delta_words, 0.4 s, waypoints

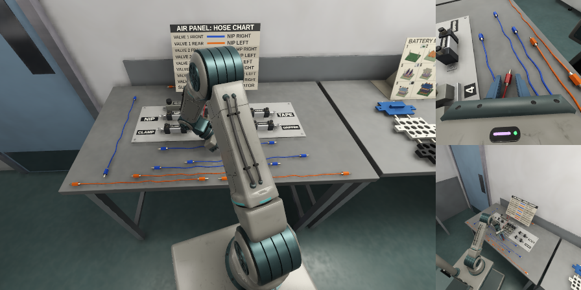R 61 640 511, 76 63 -16, -21 1 -98, 30. Base. Camera 655, 0 77 64, 100 0 0

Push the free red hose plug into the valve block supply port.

R down 2 tipaway 0 close 30 B500500500
